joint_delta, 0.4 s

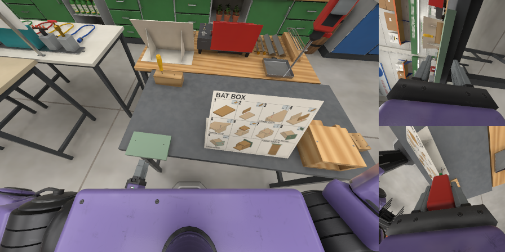R joints 155 25 32 51 78 152 -124, 503 -346 525, -3 -4 -100, 92 -40 -1, 46. L joints 15 69 71 125 -129 111 -1, 261 222 9, 99 -13 0, 0 0 -100, 50. Torso joints 797. Base. Head 0 60. Camera 117 0 636, 50 0 -87, 0 -100 0

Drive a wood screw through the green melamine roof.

R502499498500499503497490 L537495534501581434531500 B500500500
